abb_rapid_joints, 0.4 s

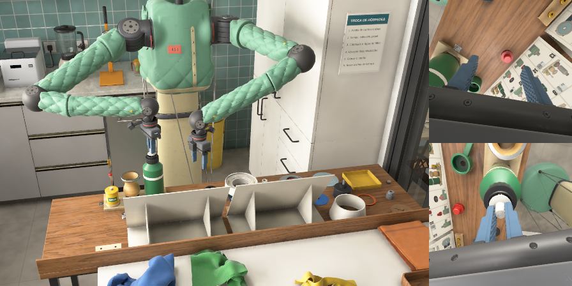R joints 52 58 -76 136 62 -90 144, 498 -215 1067, 0 0 -100, -94 -34 0, 14. L joints 92 23 -120 115 78 -62 -152, 599 -16 1031, 0 0 -100, 92 40 0, 68. Torso joints 931. Base. Camera 2303 -352 2081, -85 20 -48, 23 97 1
T_ROB_R: MoveAbsJ [51.9,58.5,-76.1,135.5,62.5,-90.4,144.4], vmax, fine, tool0;
T_ROB_R: g_MoveTo 14.5;
T_ROB_L: MoveAbsJ [92.3,23.3,-120.5,114.8,78.0,-62.3,-152.3], vmax, fine, tool0;
T_ROB_L: g_MoveTo 68.1;
Set_torso [931.1];
Set_base [0.0,0.0,0.0];

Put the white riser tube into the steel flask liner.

T_ROB_R: MoveAbsJ [51.1,58.2,-76.5,134.8,61.2,-89.7,144.2], vmax, fine, tool0;
T_ROB_R: g_MoveTo 12.3;
